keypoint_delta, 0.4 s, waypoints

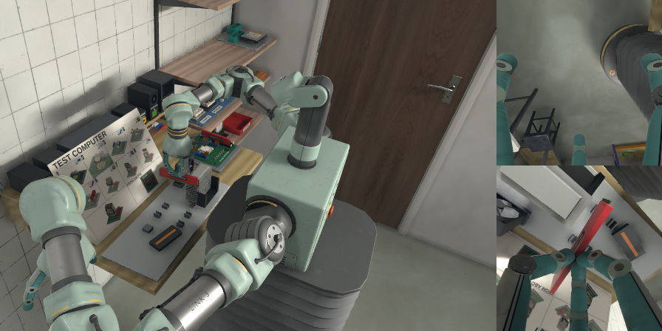R -132 838 1029, 2 100 -1, -26 -1 -96, 1, tips 0 -15 145, 5 2 146, -5 2 146. L -255 704 472, 0 100 0, 9 0 100, 142, tips 0 82 147, 71 -41 147, -71 -41 147. Base. Camera 1011, 7 60 79, 99 -12 0

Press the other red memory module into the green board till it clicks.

R525467588475500535522499467t500527483i466481465m534481466 L500500500 B499500500
